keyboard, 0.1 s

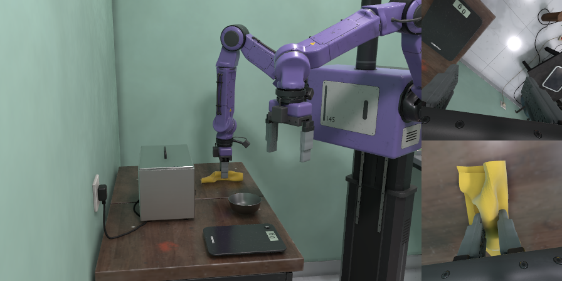R 54 594 1708, -1 100 5, 11 6 -99, 22. L 187 302 1032, 0 100 0, 64 0 -77, 94. Base. Camera 622, 0 26 97, 100 0 0

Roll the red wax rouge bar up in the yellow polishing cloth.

R> w2 k4 x5
